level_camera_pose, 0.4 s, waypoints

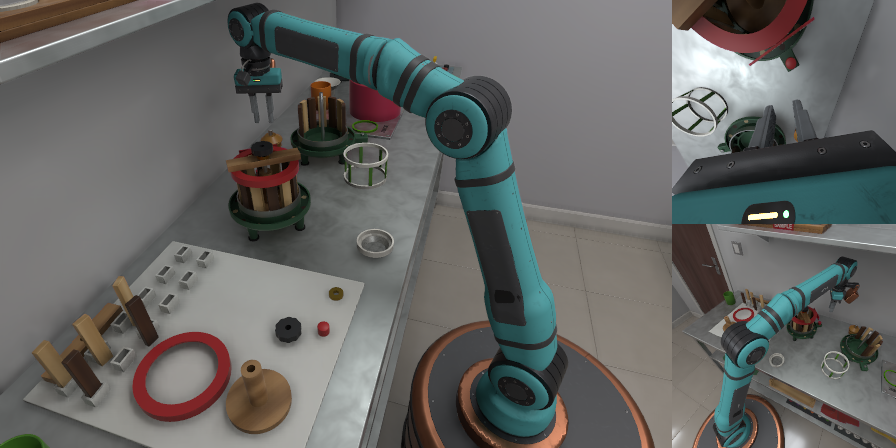R -200 461 1031, 0 100 0, -100 0 0, 25. Base. Camera 1499, -1 62 78, 100 2 0
R450615508500600500400500500025 B500500500

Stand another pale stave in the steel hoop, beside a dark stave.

R434614472500600500400500502025
